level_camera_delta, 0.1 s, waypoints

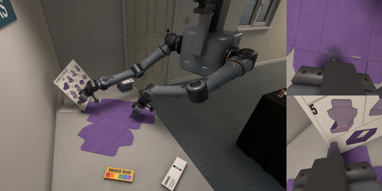R -464 679 929, -63 77 12, 19 0 98, 0. L -71 742 861, -50 86 10, 21 0 98, 0. Base. Camera 760, 1 55 84, 100 -2 0

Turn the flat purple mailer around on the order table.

R506502500500499499500 L510506497500500499505 B500500500
